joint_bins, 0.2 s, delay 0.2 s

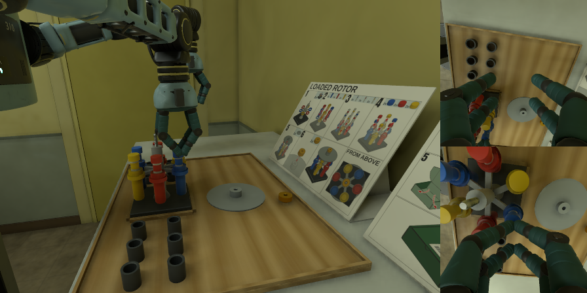R joints 94 40 -97 103 -88 84 -125, 464 -129 155, 0 1 -100, 99 13 1, 0, tips 19 -5 130, 19 7 130, -19 6 131, -19 -5 131. L joints 111 30 -110 86 -71 83 60, 516 128 228, 0 0 -100, 99 14 0, 44, tips 18 30 131, 19 -30 131, -19 -30 131, -19 30 131. Torso joints 706. Base. Camera 449 -638 301, 19 94 -28, 98 -21 -3

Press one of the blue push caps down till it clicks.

134 139 125 145 131 128 163 0 128 128 128 128 128 128 128 128 128 128 128 128 128 128 128 129 128 128 129 101 128 128 128 128 128 128 128 128 128 128 128 128 128 128 128 128
